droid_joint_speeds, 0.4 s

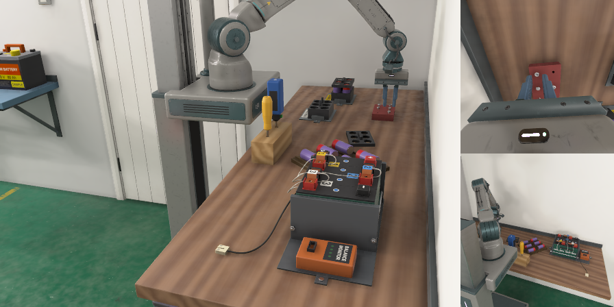R joints -44 56 -20 88 26 41 102, 556 292 63, 0 -1 -100, -100 0 0, 20. Torso joints 597. Base. Camera 615 -1373 583, -35 85 -40, 93 36 -6

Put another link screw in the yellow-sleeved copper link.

[0.00, 0.01, 0.00, -0.01, 0.00, -0.01, 0.00, 0.82, 0.000, 0.000, 0.000, 0.000]
